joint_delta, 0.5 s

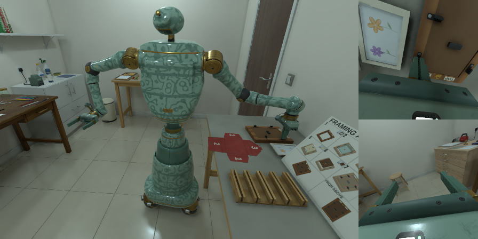R joints -26 79 -49 94 66 93 139, 282 -542 70, 99 -14 -7, -14 -99 -1, 110. L joints -24 38 64 77 83 -118 -98, 93 707 42, 0 0 -100, -99 -17 0, 3. Torso joints 368. Base. Camera 1053 225 573, -88 -15 -45, -18 98 2

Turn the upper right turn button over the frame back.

R499502500504501501497500 L519477518507473488776497 B500500500
